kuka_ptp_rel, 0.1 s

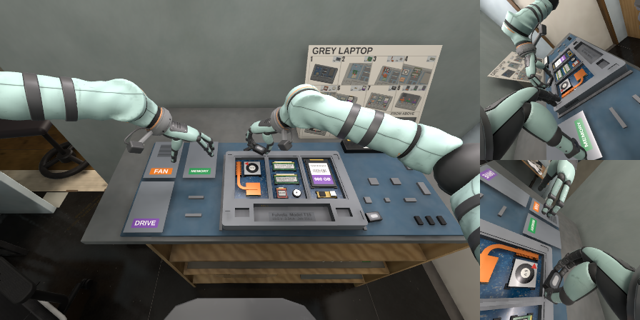R joints 72 46 -61 94 90 -66 24, 548 -57 90, 2 -3 -100, 57 82 -2, 32, tips 13 16 104, 20 61 105, 5 61 105. L joints 103 64 -106 102 136 -36 -30, 496 126 115, 0 0 -100, -26 96 0, 81, tips 13 10 103, 20 -89 104, 5 -89 105. Torso joints 244. Base. Head 0 43. Camera 141 0 525, 64 0 -77, 0 -100 0

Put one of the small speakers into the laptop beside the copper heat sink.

R: PTP_REL {A1 -0.26, A2 0.85, A3 -0.12, A4 4.08, A5 0.14, A6 -0.44, A7 -0.70}
R: GRIP(17.1)
L: GRIP(80.4)
